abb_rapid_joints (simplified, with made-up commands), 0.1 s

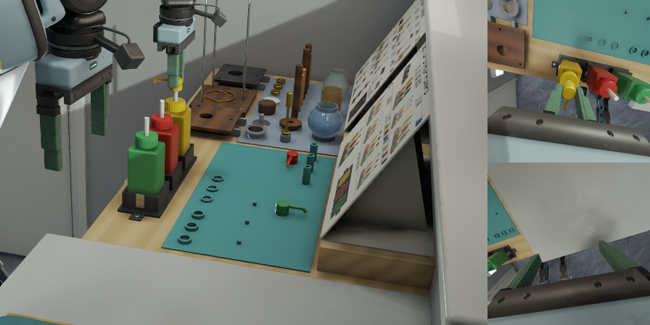R joints 138 53 -85 109 -70 107 -121, 443 -263 309, 0 0 -100, 0 -100 0, 110. L joints 147 78 -109 136 101 -93 62, 342 332 190, 1 0 -100, 8 -100 0, 25. Torso joints 408. Base. Camera 887 -1062 717, -24 87 -43, 95 30 6
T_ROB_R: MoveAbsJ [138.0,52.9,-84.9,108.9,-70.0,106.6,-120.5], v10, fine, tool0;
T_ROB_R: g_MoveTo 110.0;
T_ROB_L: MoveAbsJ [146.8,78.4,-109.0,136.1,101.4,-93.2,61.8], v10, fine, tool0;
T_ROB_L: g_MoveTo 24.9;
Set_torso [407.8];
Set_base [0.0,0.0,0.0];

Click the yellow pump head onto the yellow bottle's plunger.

T_ROB_L: g_MoveTo 39.9;
Set_base [-0.1,0.1,0.0];
